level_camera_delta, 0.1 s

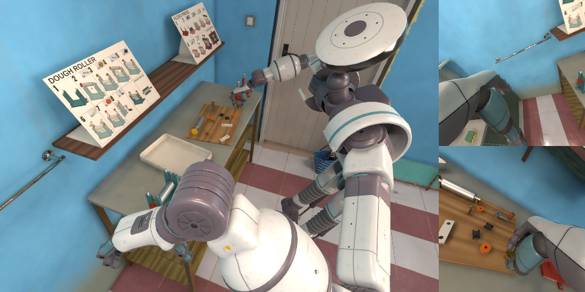R 140 922 1470, -1 100 0, -87 -1 49, 16, tips 22 39 153, 33 77 154, 9 75 155. L -137 501 223, 0 100 0, 100 0 -1, 119, tips 21 14 152, 30 -130 154, 6 -130 154. Base. Camera 1796, 0 67 75, 100 0 0

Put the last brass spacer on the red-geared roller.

R479480463500489500485t501511497i500495499m500495498 L500500500500500500500 B500500500
